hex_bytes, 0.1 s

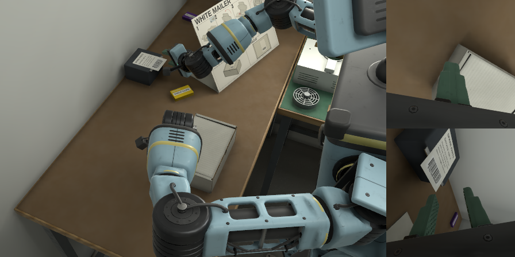R -82 875 1089, -52 44 73, -45 -87 21, 38. L -56 867 605, -12 98 17, 10 -16 98, 0. Base. Camera 1015, 1 76 65, 100 -1 0

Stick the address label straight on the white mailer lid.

81177F88B800800800A83800800800800800800FF5800800800
